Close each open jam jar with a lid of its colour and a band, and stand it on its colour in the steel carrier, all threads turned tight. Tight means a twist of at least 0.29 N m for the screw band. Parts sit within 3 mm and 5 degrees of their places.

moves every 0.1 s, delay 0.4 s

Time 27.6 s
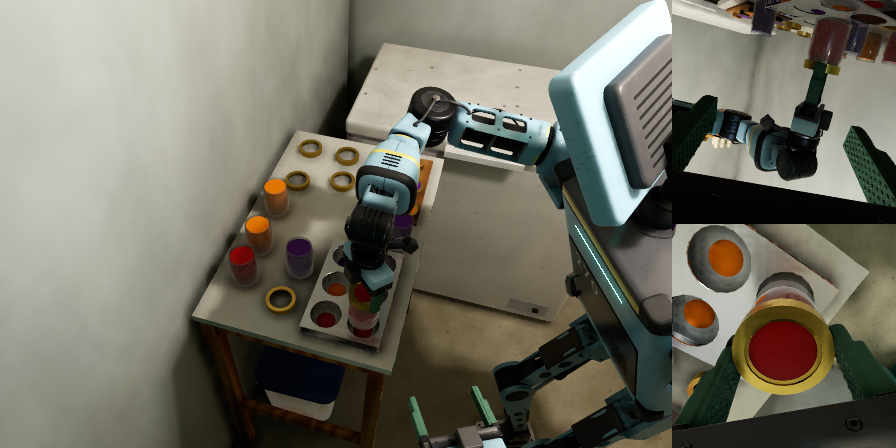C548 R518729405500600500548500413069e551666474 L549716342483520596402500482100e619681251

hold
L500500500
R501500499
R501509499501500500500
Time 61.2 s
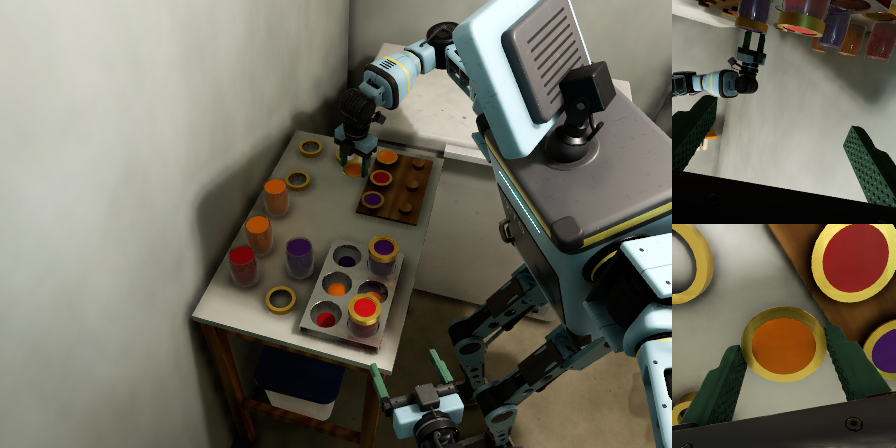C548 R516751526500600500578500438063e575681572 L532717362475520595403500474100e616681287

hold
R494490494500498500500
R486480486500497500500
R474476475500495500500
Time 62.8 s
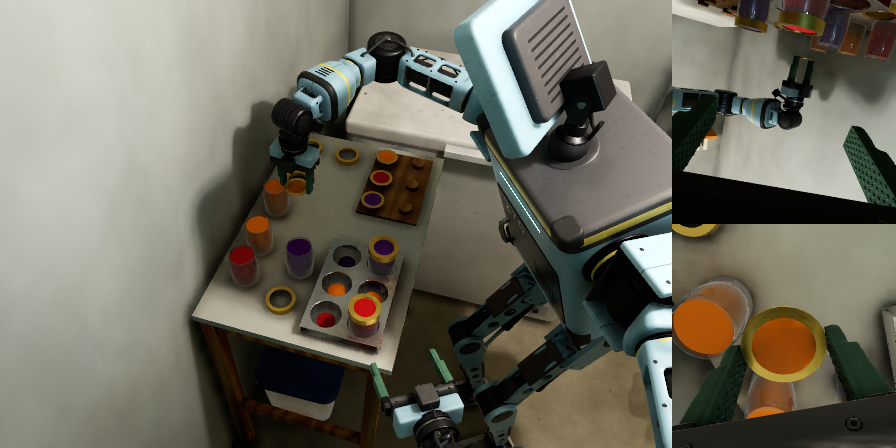C548 R476732487501600500591500460063e533672543 L532717362475520595403500474100e616681288

R480509481500496501500
R490508492
hold
hold
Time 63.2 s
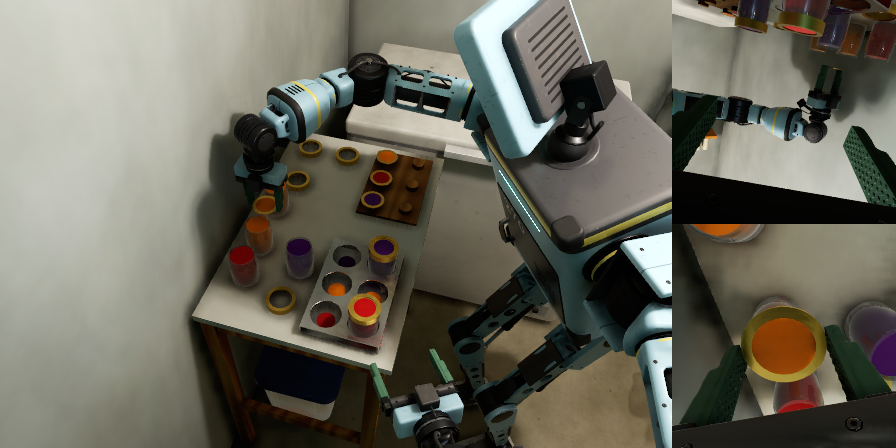C548 R459731470501600500595499469063e520673518 L532717362475520595403500474100e616681288

hold
hold
hold
R500500501
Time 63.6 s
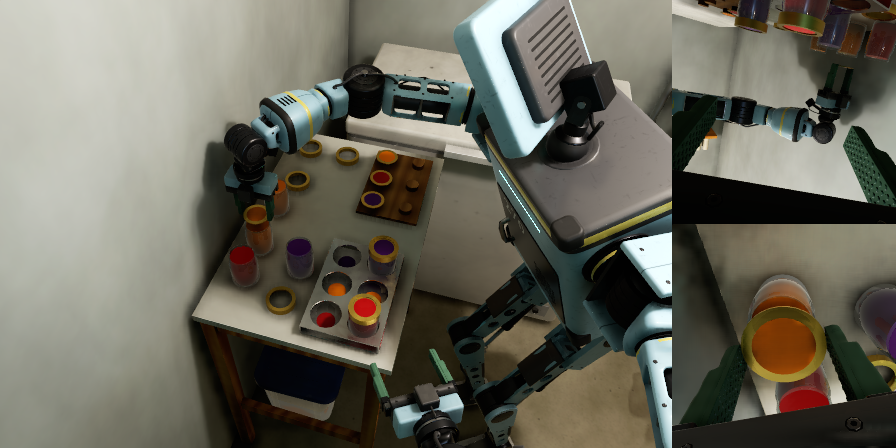C548 R455733466500600500596500472063e518675509 L532717362475520595403500474100e616681288

hold
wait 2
R499511500e500501499
R499520500501500501500
R499518500
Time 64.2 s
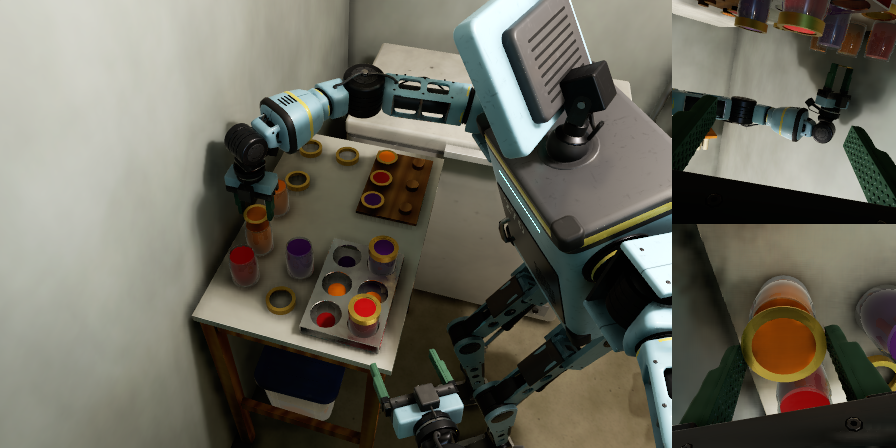C548 R455733467500600500596500472063e518675510 L532717362475520595403500474100e616681288

R499511500
R500505500
hold
hold
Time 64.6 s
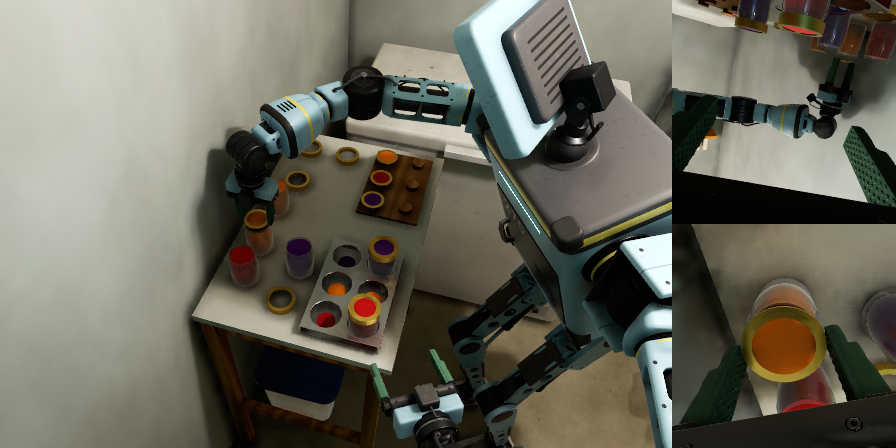C548 R455739467499600501596501471063e518676510 L532717362475520595403500474100e616681288

R500500500500500500523
R500500500500501500500
hold
R500498501
R502489507500498500500
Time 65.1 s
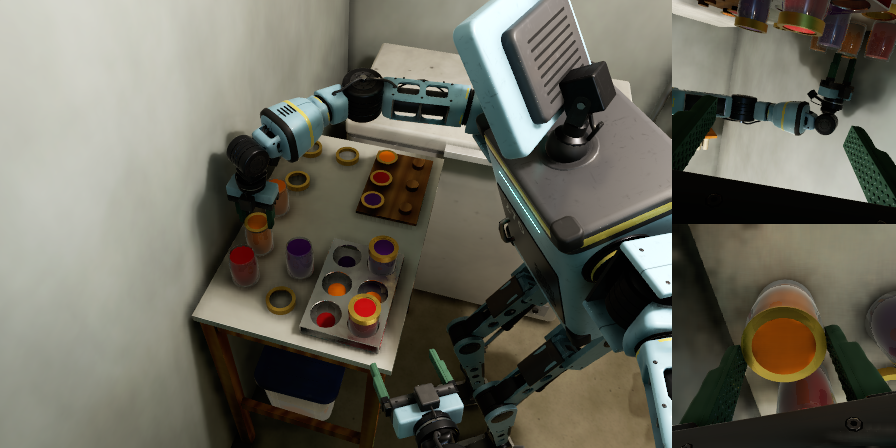C548 R454741467499600501596501471063e518678509 L532717362475520595403500474100e616681288

R505480516500495500500
R512481534500492499500
R518490552500490499500
R521496561499489500500e523497556
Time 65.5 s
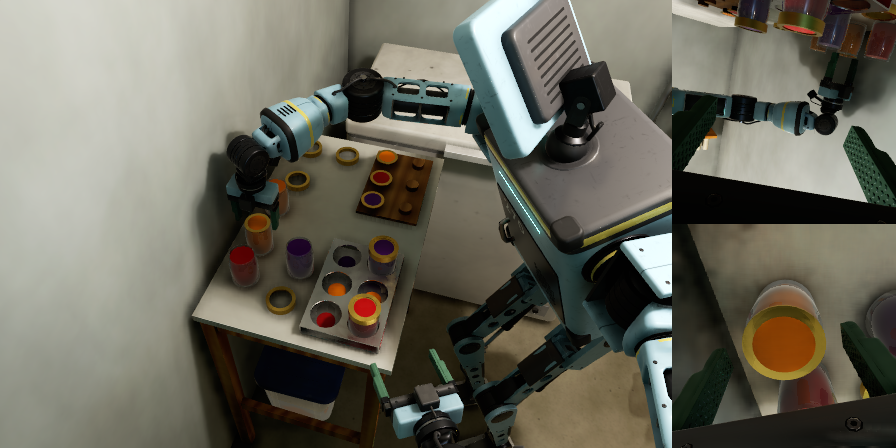C548 R454741467499600501596501471086e518677509 L532717362475520595403500474100e616681288

R521500561499489499500e527497551
R522503561500489499500
R521505561500489499500
R521508560500489499500
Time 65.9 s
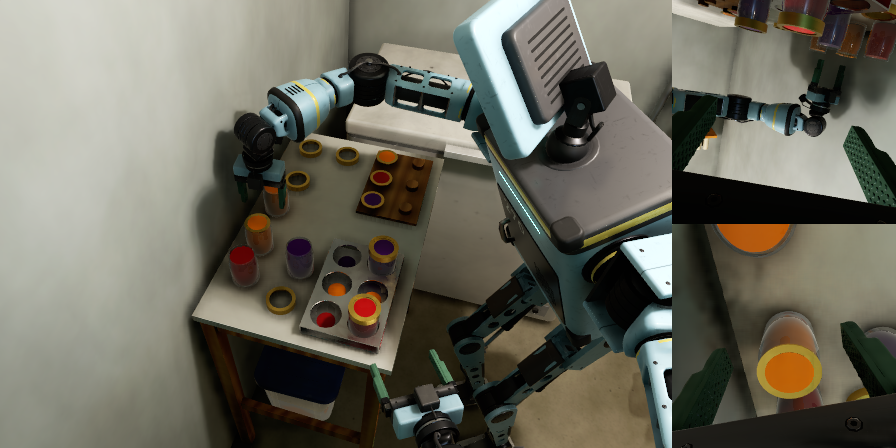C548 R459734481499600501598501481086e522674524 L532717361475520595403500474100e616681288

R520512557500490499500
R515526543501492500500
R510540527501495500500e512509511
R505543512500497499500
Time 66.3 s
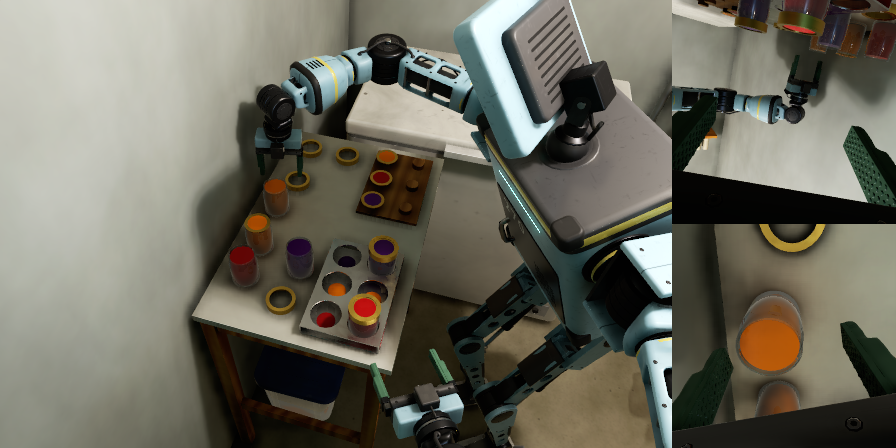C548 R469735508500600500600500498086e535675546 L532717362475520595403500474100e616681288

R501536504500499500500
R500521500
R500507500
hold
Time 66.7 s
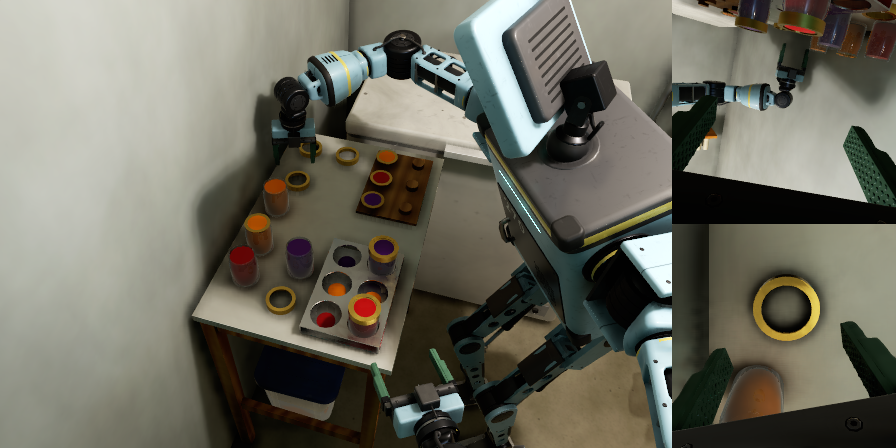C548 R475746526500600500599500510086e545679556 L533717362475520595403500474100e616681288

hold
R499506498
R499513497
R500520498
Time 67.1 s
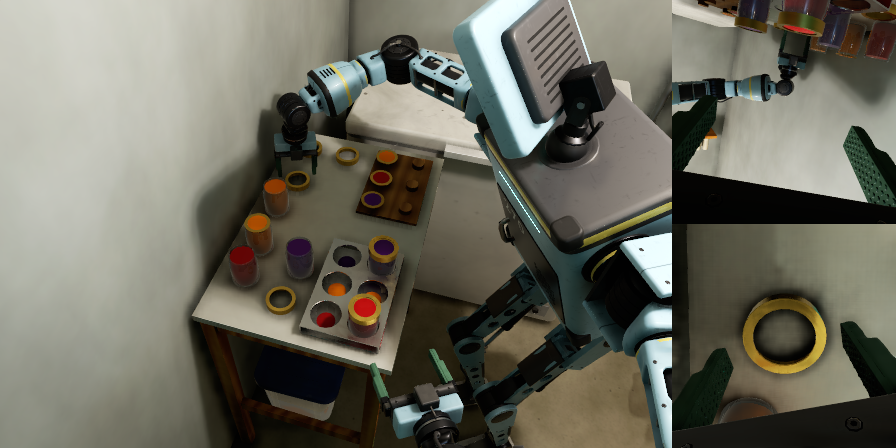C548 R476756528500600500599500511086e544681555 L532717362475520595403500474100e616681288

R500520499
R500513500
hold
hold
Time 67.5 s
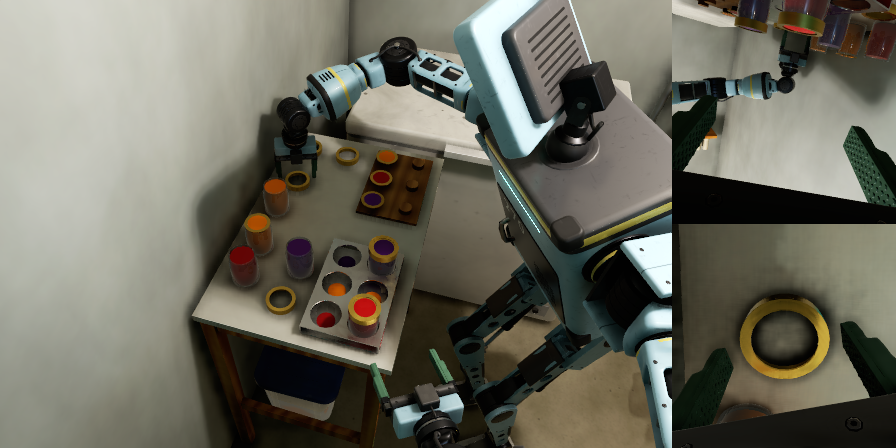C548 R475760527500600500599500511086e543682555 L532717362475520595403500474100e616681288

hold
hold
R500500500500501500472
hold
hold
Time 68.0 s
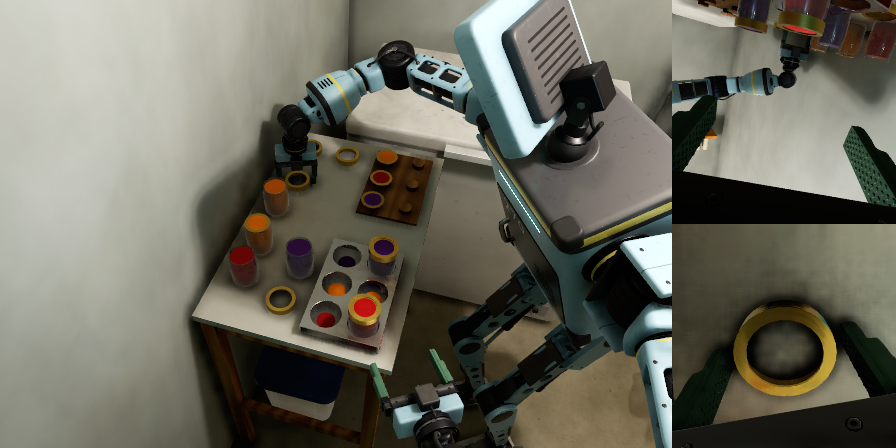C548 R475764527500600500599500511086e543685554 L532717362475520595403500474100e616681288

hold
hold
R500498500
R500484500
R500468500500499500500
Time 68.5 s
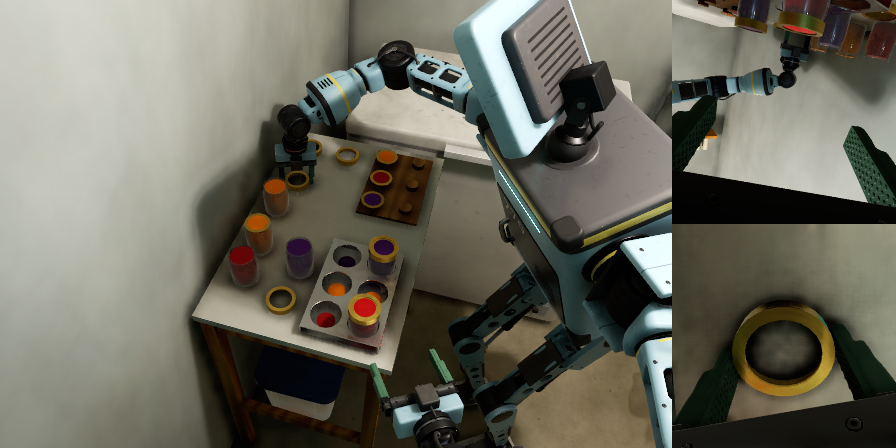C548 R475764527500600500599500510070e543685554 L532717362475520595403500474100e616681288

R500454500e506483506
R499447498e504481504
R495450488500498499500e497485497
R491460474500495499500e487488488
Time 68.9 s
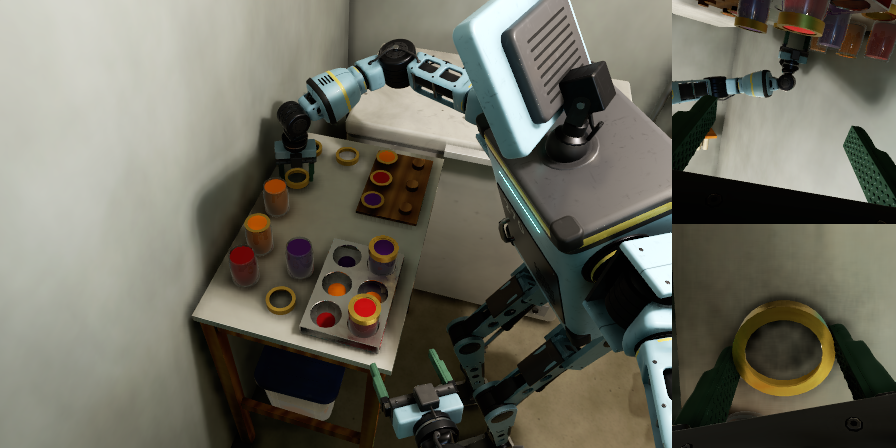C548 R475759527500600500599500511069e543684554 L532717362475520595403500474100e616681288

R485475459500492500500e477491478
R481487448500490500500e471492469
R480495443500490500500
R480498443500490500500
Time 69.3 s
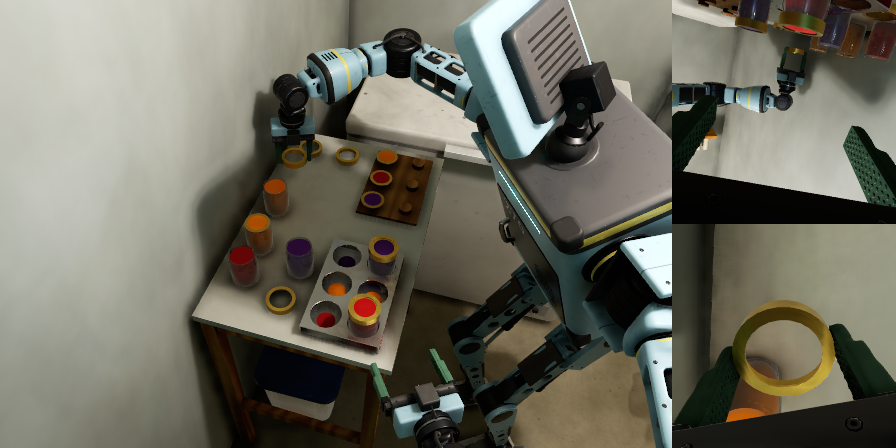C548 R474739523500600500599500514069e544677555 L533717362475520595403500474100e616681288

R481501444500490500500
R480501444500490501500
R480503445500490501500
R482506447500490500500e481502450
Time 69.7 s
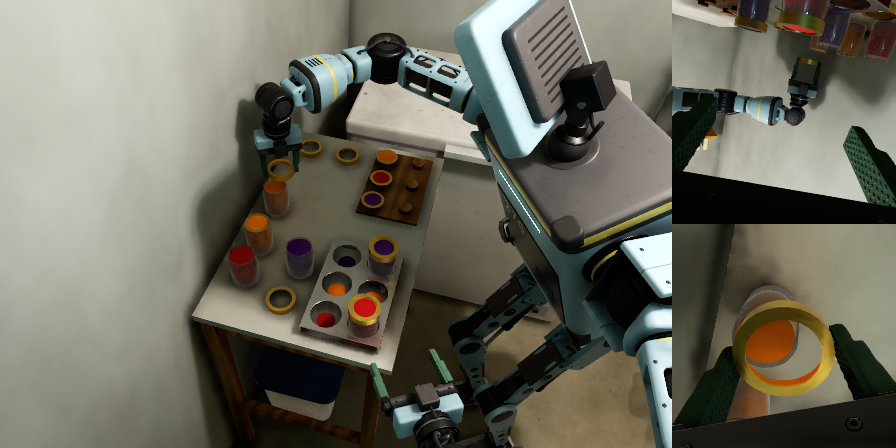C548 R466733501500600500596500528069e533673543 L532717362475520595403500474100e616681288

R486509461500492500500e488503461
R491510475500495501500e493506475
R496507488e497504488
R499502496499499500500
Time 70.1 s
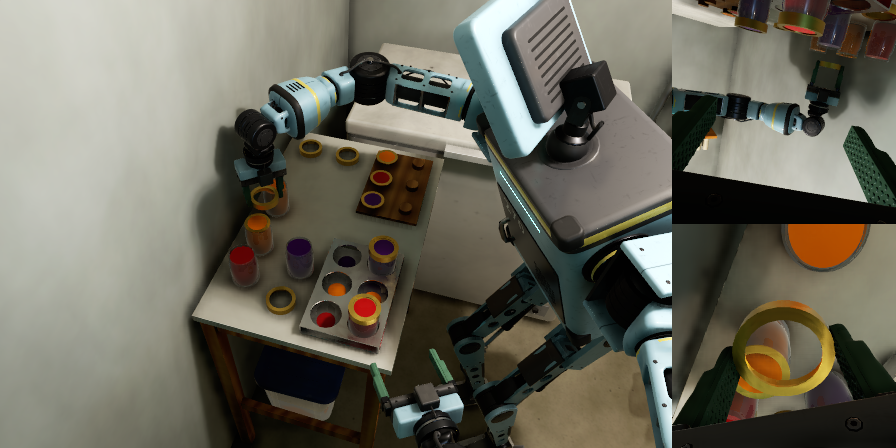C548 R458734477500600500591499542069e522675522 L532717362475520595403500474100e616681288

hold
R500500501500500500500
R500501501
R500505500
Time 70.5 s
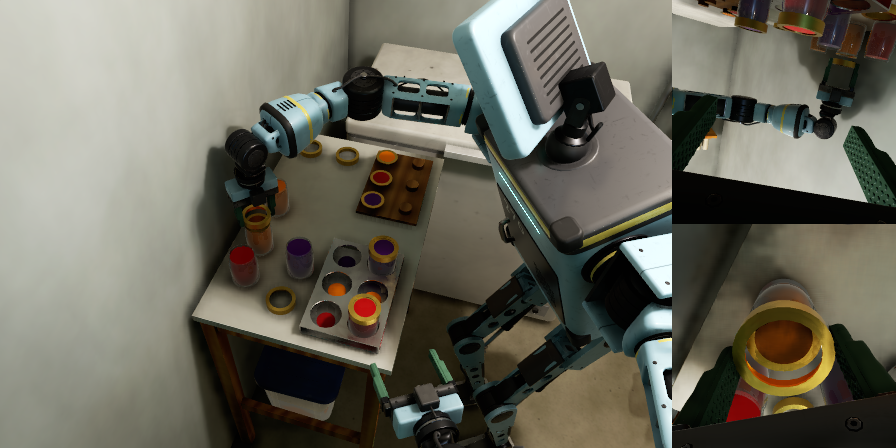C548 R454737467500600500588500548069e518677510 L532717362475520595403500474100e616681288

R500509499
R500509499
R500506500
R500505501
R500505501
